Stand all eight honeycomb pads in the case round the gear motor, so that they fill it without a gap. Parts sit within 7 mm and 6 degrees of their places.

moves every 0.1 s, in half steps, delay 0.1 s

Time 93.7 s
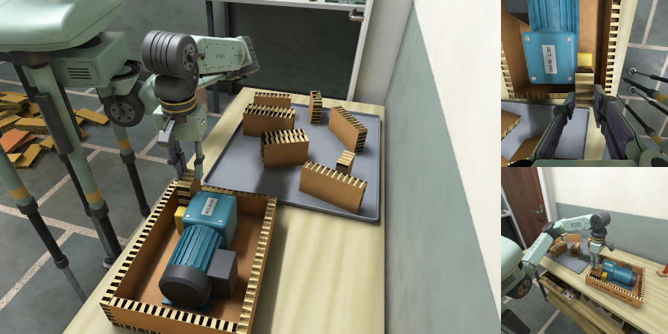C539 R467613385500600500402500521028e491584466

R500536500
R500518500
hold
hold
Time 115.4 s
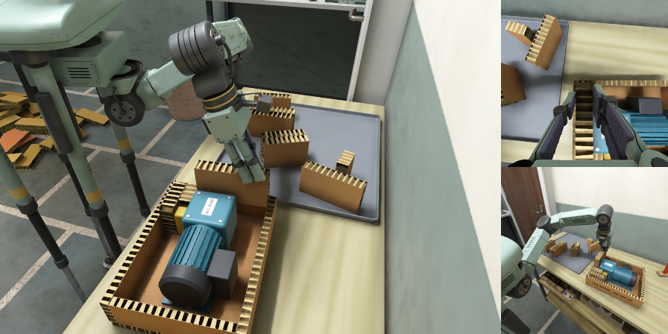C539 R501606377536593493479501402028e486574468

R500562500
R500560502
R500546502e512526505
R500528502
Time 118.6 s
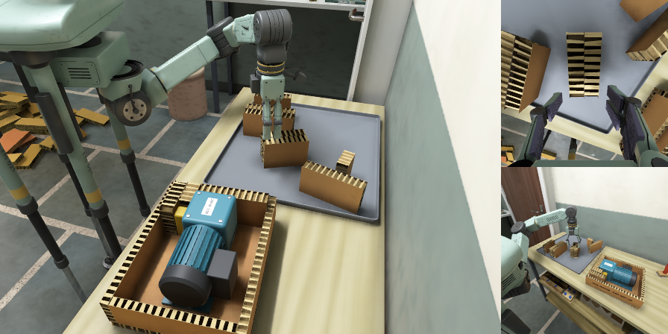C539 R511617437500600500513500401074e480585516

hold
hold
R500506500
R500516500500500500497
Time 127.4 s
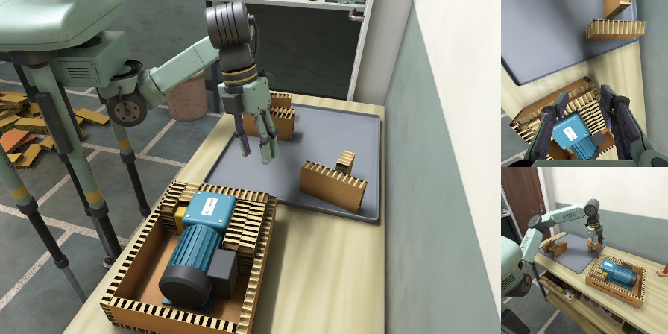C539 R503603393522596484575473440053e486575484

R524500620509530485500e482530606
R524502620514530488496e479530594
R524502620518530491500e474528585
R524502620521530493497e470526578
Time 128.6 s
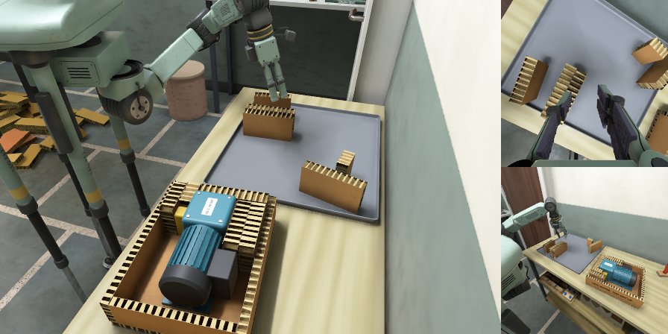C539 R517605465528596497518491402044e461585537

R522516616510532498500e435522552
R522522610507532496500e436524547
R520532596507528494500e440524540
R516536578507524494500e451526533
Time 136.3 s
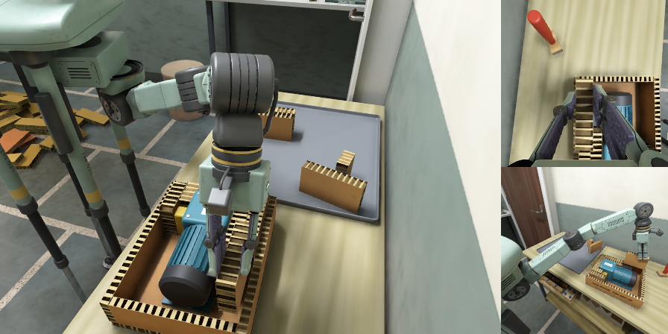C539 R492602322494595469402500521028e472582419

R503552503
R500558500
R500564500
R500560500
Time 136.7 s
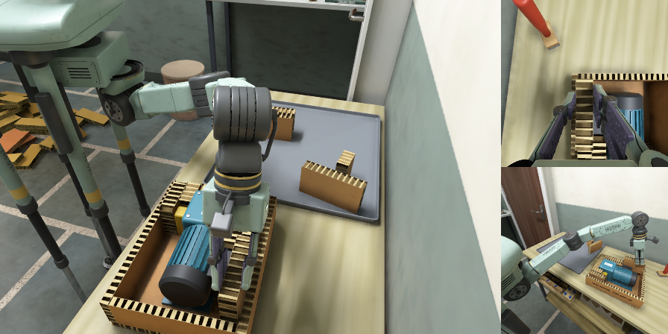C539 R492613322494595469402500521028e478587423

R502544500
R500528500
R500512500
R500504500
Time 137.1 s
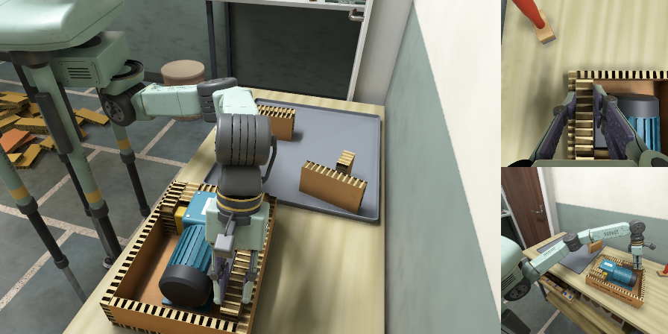C539 R492622322494595469402500521028e481592426

hold
hold
R500500500500500500510
R500500500500500500505
hold
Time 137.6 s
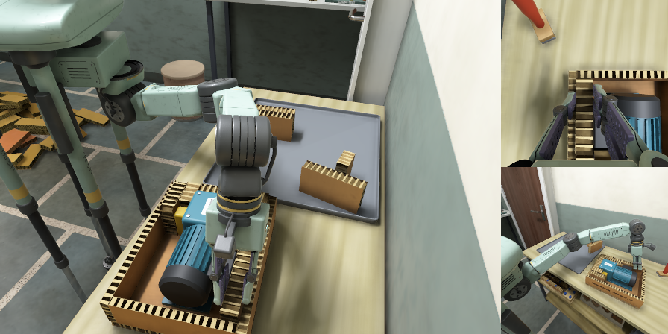C539 R493622322494595469402500521030e481593426

hold
R500498500
R500488500
R501476504
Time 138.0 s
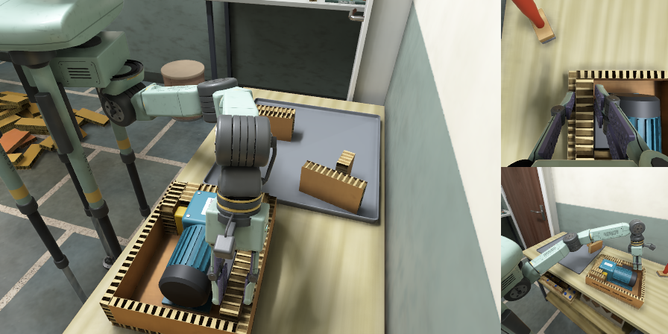C539 R493622322494595469402500521033e481593426

R511460518501492498500
R525452535503482495503
R544460561502472491500
R558476580501466489509e533484574
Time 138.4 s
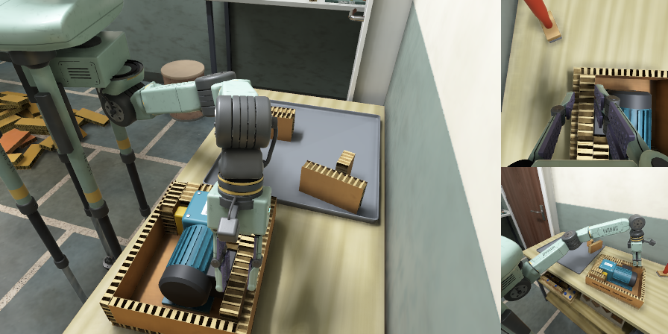C539 R495614326497595469401502515034e481588428

R567488592501462487500e535486590
R567494594500462485513e530484592
R567498594500462485500
R566498595499462488517
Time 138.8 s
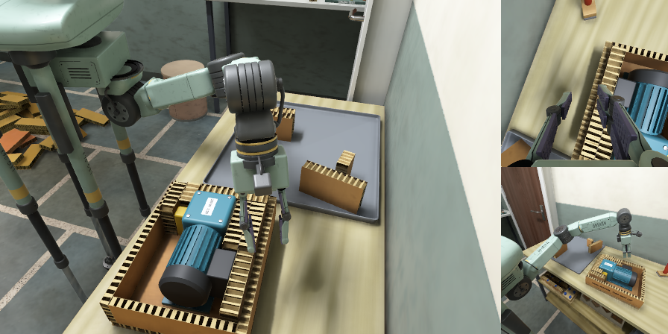C539 R508611344513595471401511490046e487585445

R568500598499462494500
R568500598498462499514
R571500600497462503500
R568500598497464505508
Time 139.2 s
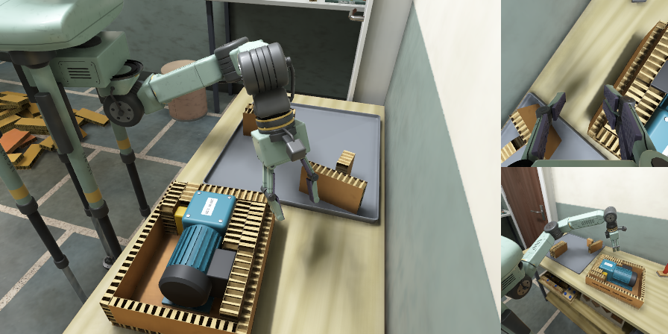C539 R520611361525593474407516467064e490582463

R568500598496464507500
R566500597496464507500
R568502598494464510500
R566504597494464510500
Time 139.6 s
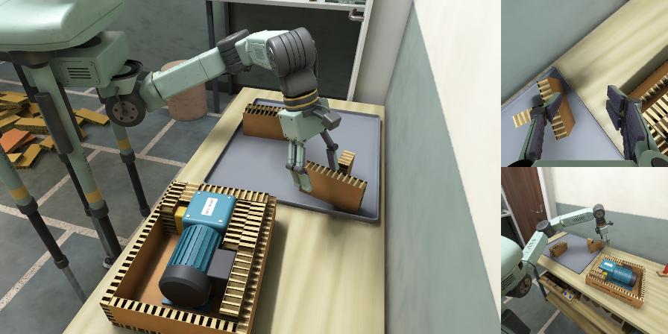C539 R534611381528594478418511443074e491583478

R568506598493464506500
R567508599493464504500
R562512587492468502500e496518550
R551514572492472500500e497520544
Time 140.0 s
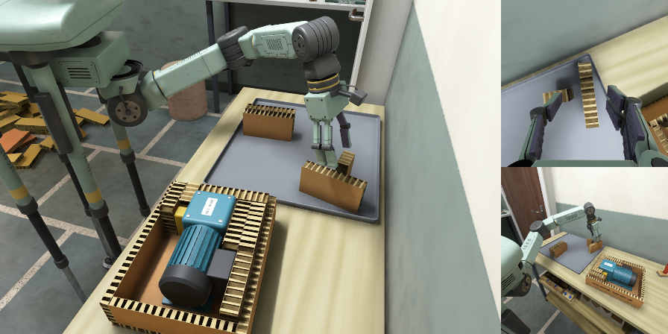C539 R549612404528594481438503422074e490584490

R535516549495482497500
R520514528500490498500
R507508511
R503504503500498500500
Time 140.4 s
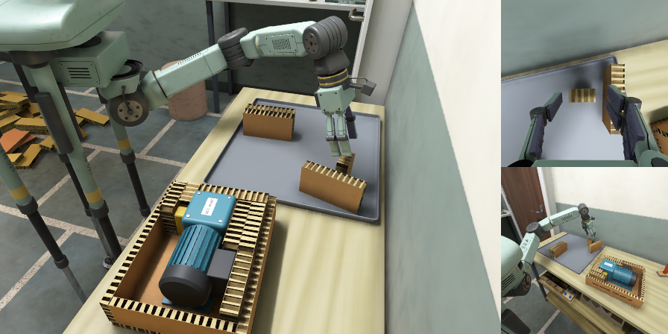C539 R557615415531593481449500414074e489588496

hold
R500500500
hold
R500504500
R500512500
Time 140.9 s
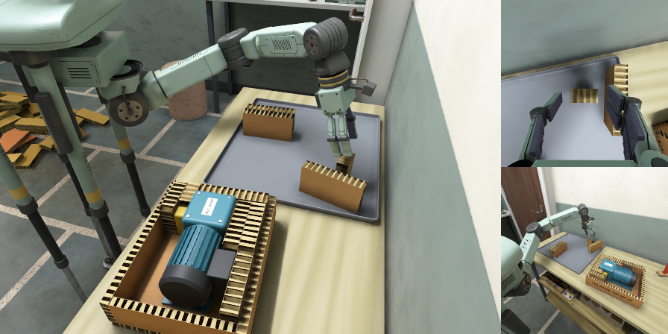C539 R558615415531593482450500413074e489588497

R500522500
R500528500500500500497
R500532500
R500532500
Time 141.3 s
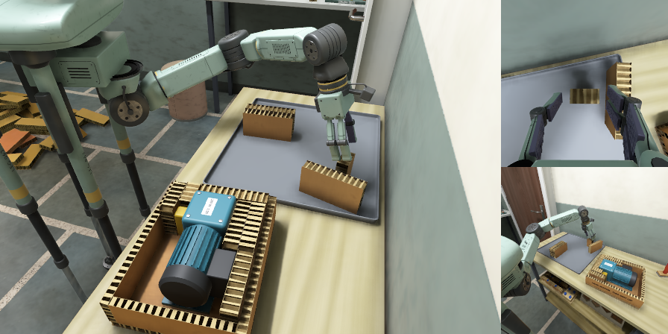C539 R558619415532593482450500413074e490590498

R500524500
R500516500
hold
hold
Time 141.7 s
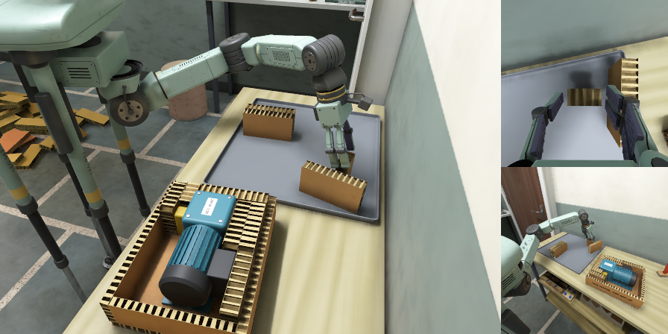C539 R558624415532593482450500413071e490592499

hold
R500500500500500500482
hold
hold
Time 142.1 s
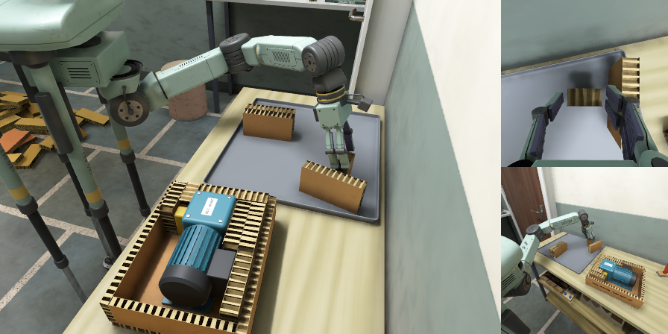C539 R558625415532593482450500413071e490592499

hold
hold
hold
R500494500
R500484500
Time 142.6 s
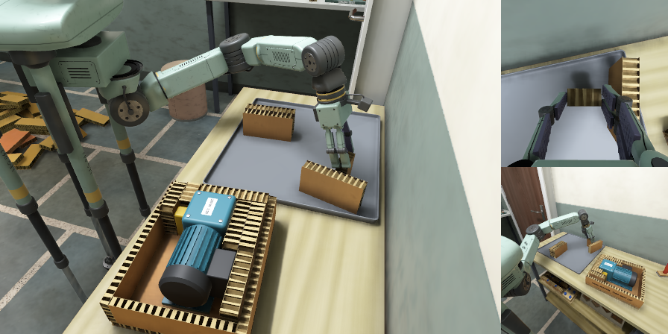C539 R558625415532593482450500413058e490592499

R500462500
R500438500
R495416495
R488402486502498500500
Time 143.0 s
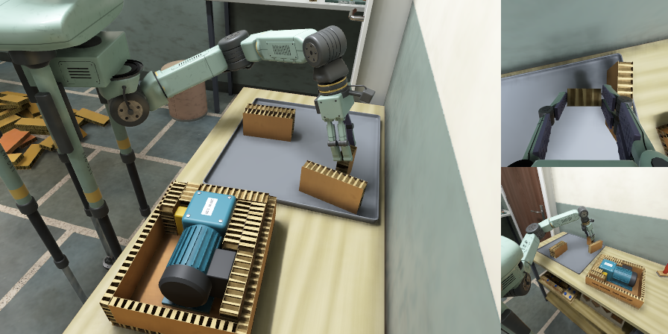C539 R558617415531593482450500413058e489589497

R476406469502494500500
R457422443500492500500
R439448425500492500500
R431466415498492500500e502486444
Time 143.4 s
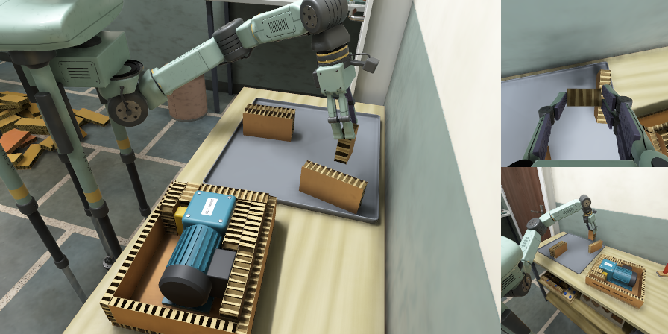C539 R553599409532593483453500412058e487579489

R428482413497492503500e510506444
R430492411493494506500e509508446
R429496409489494507500
R425498408489494507500
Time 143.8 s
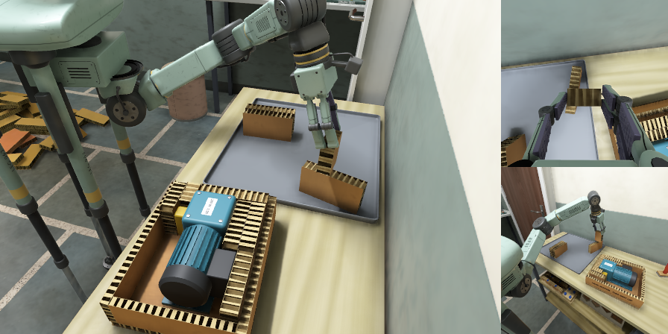C539 R538594392531593483458497409058e488577477

R427500409490494509500
R427500407490494509500
R427502407491494506500
R428502411493494506500
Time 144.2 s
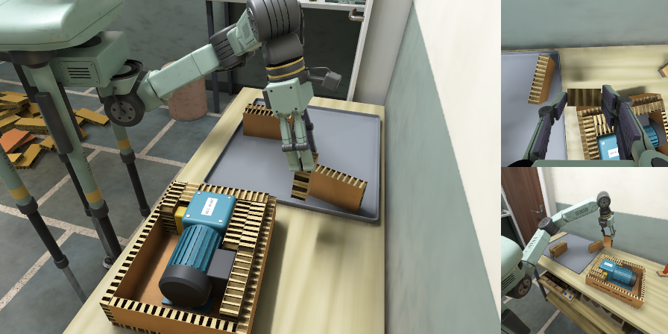C539 R525594375527594478462490408058e487576466

R428500411497494503500
R430500411500492500500
R428500411505492497500
R427502409509490494500
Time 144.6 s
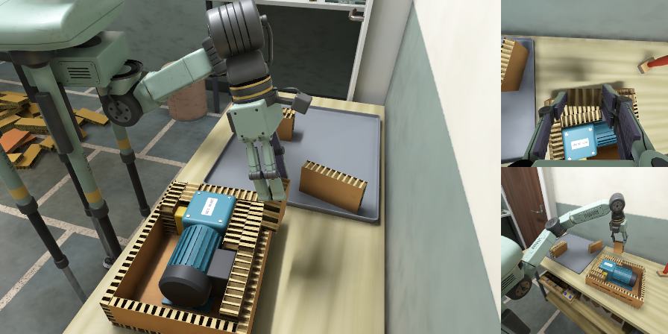C539 R508594354526594477467486407058e483573451

R427504409513490493500
R428504411514488490500
R434504420512490491500
R440506429508492492500
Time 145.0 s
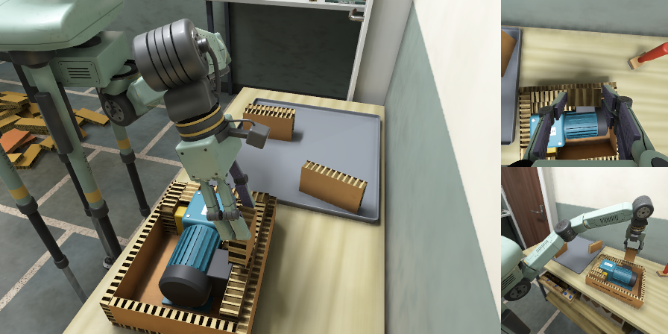C539 R495595338531594485473494404058e471571427

R455510444503494495500
R472510464
R487508481
R496504493500500500500
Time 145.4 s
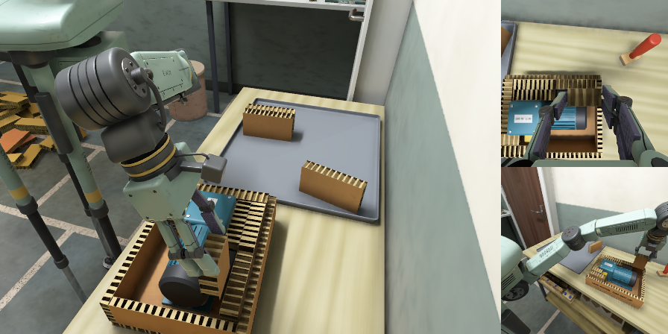C539 R484596324536593492479500402058e459573412

hold
R500500500
hold
R500504500
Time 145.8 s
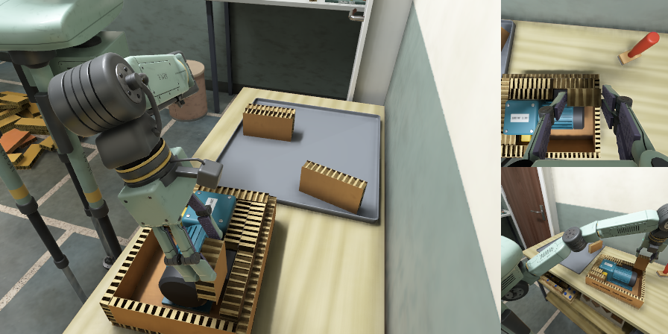C539 R483597323536593492479500402058e458573411

R500512500
R500520500
R500526500
R500534500
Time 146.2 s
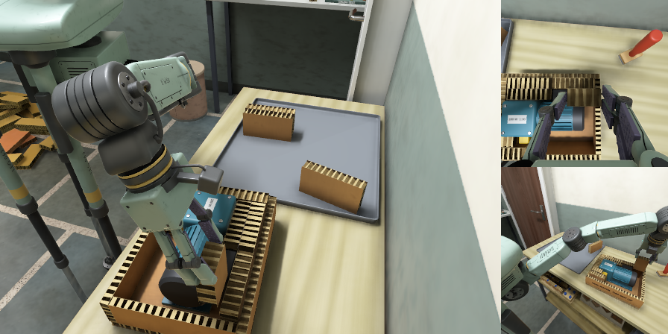C539 R483600323536593492479500402058e459574412

R502540500
R502548500
R502556500
R502560500
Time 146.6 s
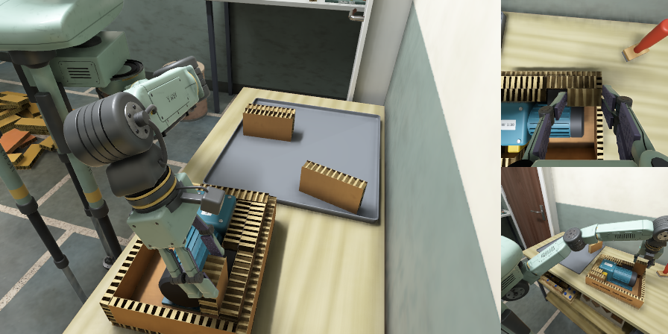C539 R483609323536593492479500402058e463577414

R500560500
R500550500
R500534500e516520504
R500518500
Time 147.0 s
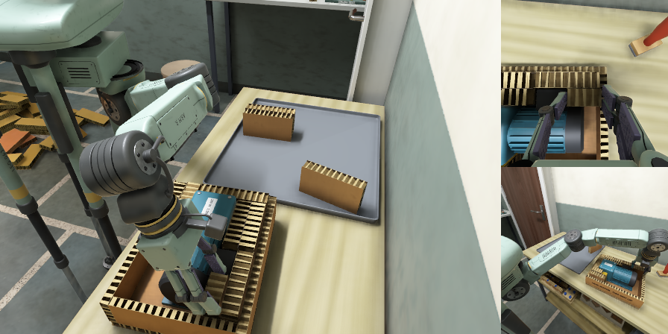C539 R483620322536593492479500402058e468581415

hold
hold
hold
R500500500500500500510
R500500500500500500505
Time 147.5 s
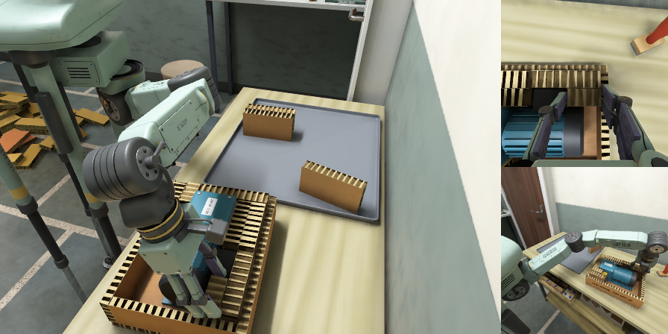C539 R483621322536593492479500402058e469583415

hold
hold
R500494500
R500484502
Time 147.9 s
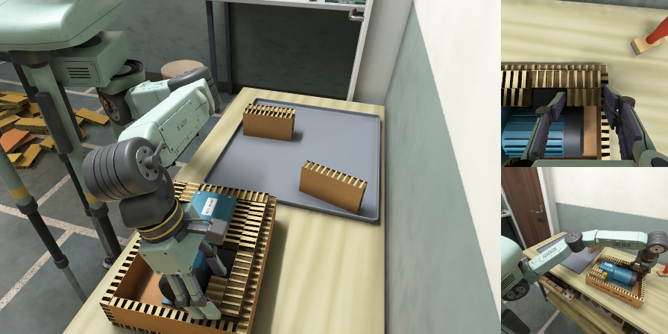C539 R483621322536593492479500402063e469583415

R506470509498502500500
R516456523498506500500
R534454545495508503497
R553466569488512509497
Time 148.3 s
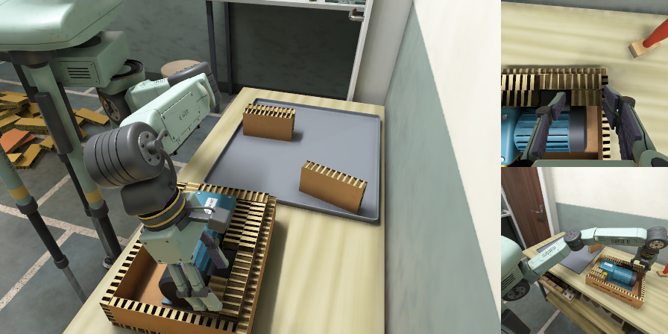C539 R484617324535593491478499403063e470580418

R567482586485514512500
R571490593483516513496
R569494594486516510491
R572498595491514506500
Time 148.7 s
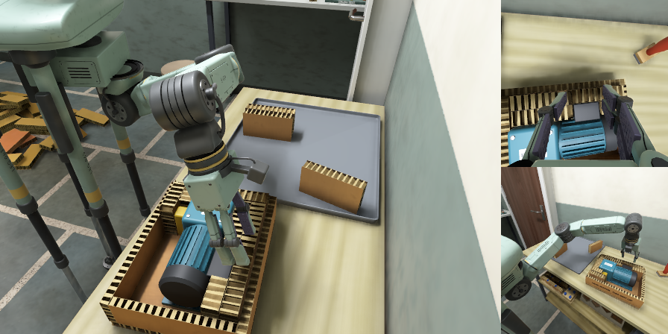C539 R497611340528594479468488406057e483579440

R571500593499512502494
R571502593505510497500
R569500594509510494495e514512571
R571500593512508491500
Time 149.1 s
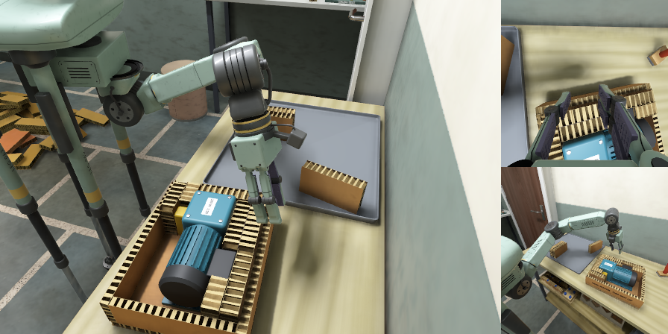C539 R509610357524593473461484409047e490582462

R572502597514508490500
R569504592514508490500
R572506595512510491500
R572508595509510494500
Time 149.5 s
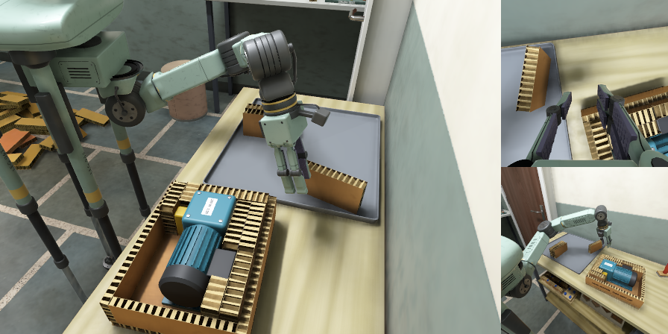C539 R526611379529593479453495412043e491583475

R566510588505510497500
R559512576501508498500
R543514555500506498500
R528516536500504500500
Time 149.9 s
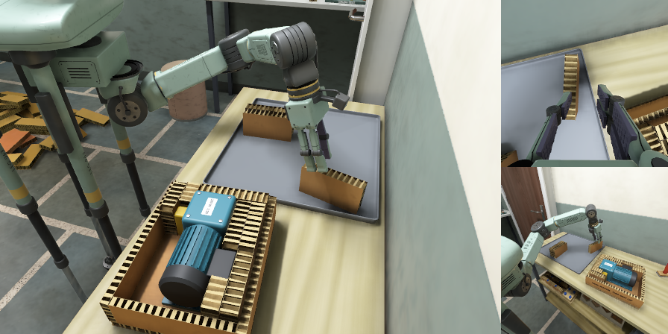C539 R539613397531593481447500415043e491586489

R513512517
hold
R500502500
hold
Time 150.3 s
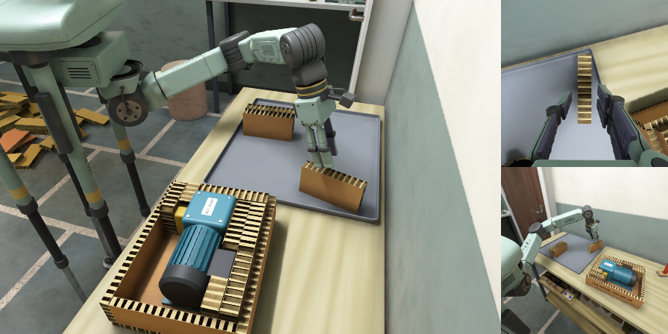C539 R543615402530593480446500416043e491588493

hold
hold
R500506500
R500512500
R500522500
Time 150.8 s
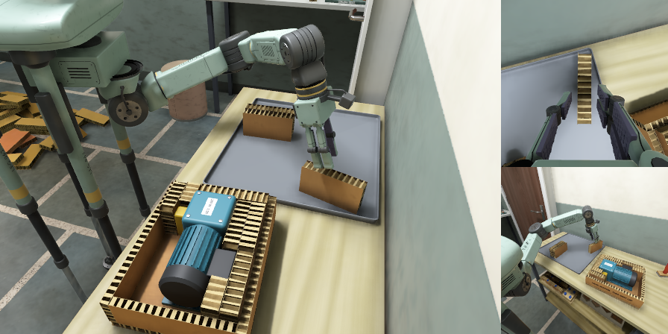C539 R543616402530593480446500416043e491588492

R500530500500500500497
R502534500
R502532500
R500524500
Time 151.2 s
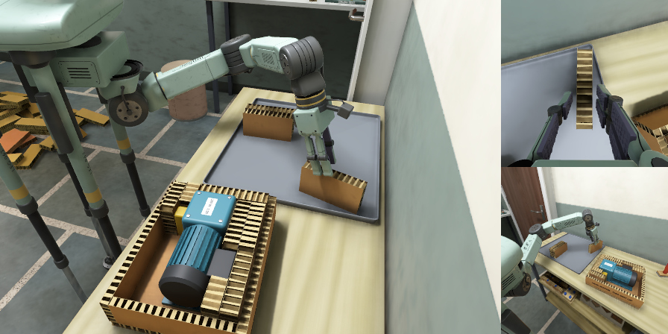C539 R543622402530593480446500416040e491591494

R500516500
R500508500
hold
hold
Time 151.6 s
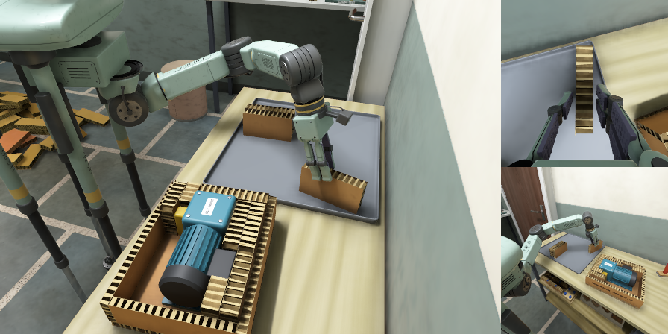C539 R543625402530593480446500416040e492593494

R500500500500500500482
hold
hold
hold
hold
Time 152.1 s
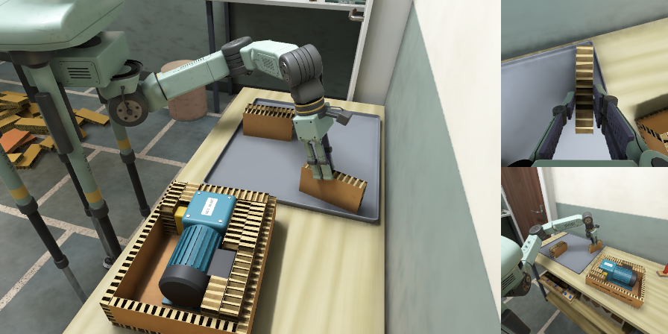C539 R543625402530593480446500416029e492593494

hold
R500498502
R500488500
R500476500
R497454497500498500500
